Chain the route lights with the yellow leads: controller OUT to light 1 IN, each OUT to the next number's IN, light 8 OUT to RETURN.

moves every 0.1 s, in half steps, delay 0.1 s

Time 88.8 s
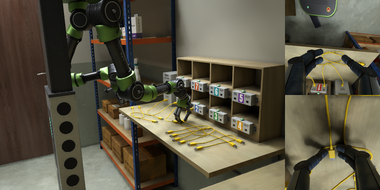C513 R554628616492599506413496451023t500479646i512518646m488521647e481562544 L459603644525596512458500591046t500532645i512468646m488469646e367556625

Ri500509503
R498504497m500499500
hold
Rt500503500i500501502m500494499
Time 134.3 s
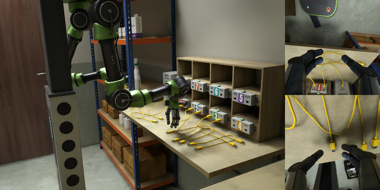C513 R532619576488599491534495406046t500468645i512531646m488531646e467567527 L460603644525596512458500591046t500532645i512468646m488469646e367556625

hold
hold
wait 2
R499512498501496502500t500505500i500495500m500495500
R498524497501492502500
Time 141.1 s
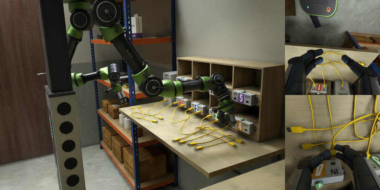C513 R602616553511598516453491588009t500487645i512514646m488514646e505555536 L460603644525596512458500591046t500532645i512468646m488469646e367556626

R515498507
R512498506
R512498506
R509498506
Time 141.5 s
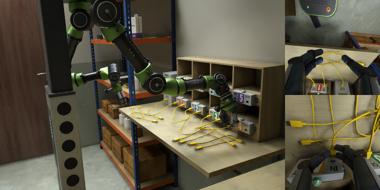C513 R605616554510598514451493587009t500487645i512514646m488514646e508553538 L460603644525596512458500591046t500532645i512468646m488469646e367556626

Rt500520491i500481491m500483493
Rt500522488i500478489m500481491
R506498501t500525487i500476488m500479490
Rt500526486i500475487m500478489
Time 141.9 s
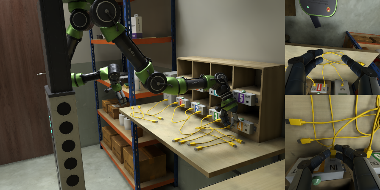C513 R606616555510599514451493587009t500488645i512513646m488514646e510552538 L459603644525596512458500591046t500532645i512468646m488469646e367556626

hold
hold
R506498501
R510498503
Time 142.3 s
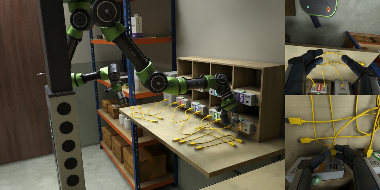C513 R607616555510599514451493587008t500488644i512513646m488514645e510551538 L460603644525596512458500591046t500532645i512468646m488469646e367556625

R514498505
R518498507
R520498507
R522498509
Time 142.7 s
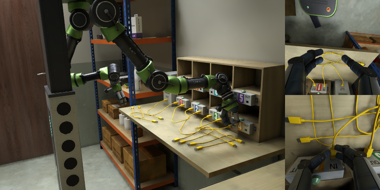C513 R607616555509599514451493587008t500488644i512513646m488514645e511550539 L459603644525596512458500591046t500532645i512468646m488469646e367556625

R522498509t500527484i500477489m500479490
R520498507
hold
hold
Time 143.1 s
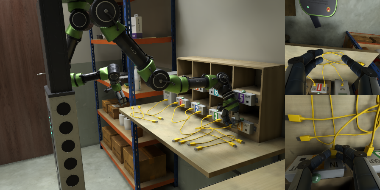C513 R608616555509599514451492587008t500489644i512514646m488514645e513549539 L459603644525596512458500591046t500532645i512468646m488469646e367556625

R504498502t500521489i500482492m500483493
R496498498t500507497i500493498m500494498
Rt500499500i500501500m500501500
R496500498t500498500i500502500m500502500
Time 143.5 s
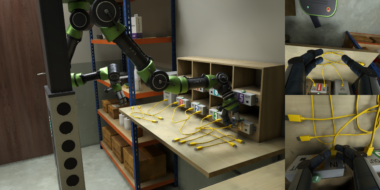C513 R608616555510599514451493587010t500488644i512514646m488515646e512550539 L459603644525596512458500591046t500532645i512468646m488469646e367556625

R496498498t500497500i500503500m500503500
R492494496t500497500i500504500m500504500
R481480491500504500500t500486501i500513500m500512500
R470468483500508500500t500484501i500514500m500513500
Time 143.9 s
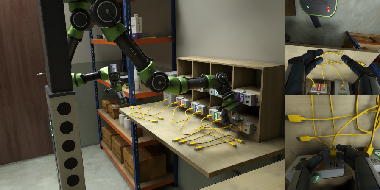C513 R608616555510598514451493587018t500484644i512519646m488519646e511551538 L460603644525596512457500591046t500532645i512468646m488469646e367556626

R461460467500528500500i500510500
R460462452500548500500
R466474440500568500500
R475490436500578500500t500499500
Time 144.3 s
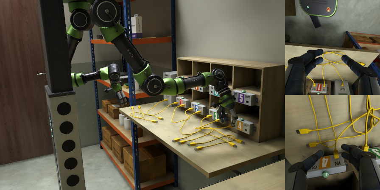C513 R602610551512598513463493593044t500469645i512530646m488530646e506554536 L460603644525596512458500591046t500532645i512468646m488469646e367555626

R487502435500584500500
R491508434502586499500
R493510436501584494500
R489510438503584488500
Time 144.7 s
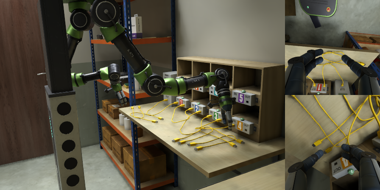C513 R599610538518598505516492598045t500468645i512531646m488531646e507554534 L460603644525596512458500591046t500532645i512468646m488469646e367556625

R489510441506582481500
R490512446508578477500
R495520456505572486500
R501528472504562502500
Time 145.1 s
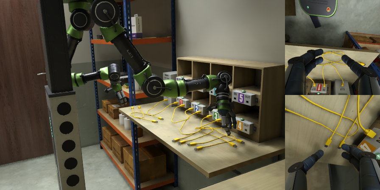C513 R598612528530595497559484579045t500468645i512531646m488531646e507554531 L460603644525596512458500591046t500532645i512468646m488469646e367555626

R509532496501544519500
R511534512502526526500
R506522515500510520500
R502510509500504510500
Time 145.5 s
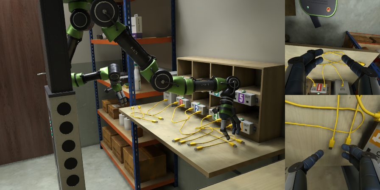C513 R599618527519598492578490562045t500468645i512531646m488531646e516548531 L460603644525596512458500591046t500532645i512468646m488469646e367556625

hold
hold
hold
hold
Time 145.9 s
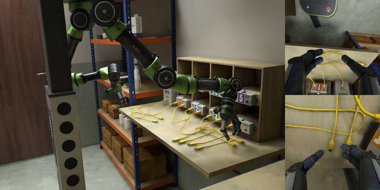C513 R599619528517598491579492561045t500468645i512531646m488531646e520545532 L459603644525596512458500591046t500532645i512468646m488469646e367555626

hold
R498498501
hold
R497504500501500502500t500504500i500495500m500496500
